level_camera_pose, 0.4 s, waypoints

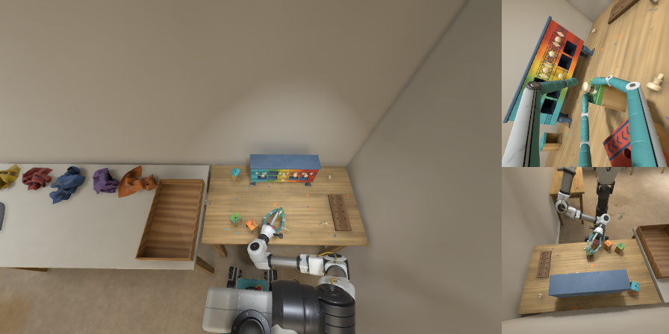R 167 1131 422, 49 31 82, -16 95 -26, 34, tips 0 -24 199, 21 11 199, -21 11 199. Base. Camera 2040, 0 84 55, 100 0 0
R542783355549531582484595474034t500500500i500500500m500500500 B500500500

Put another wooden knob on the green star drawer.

R542782355549531582484595474040t500501500i502505501m498505501
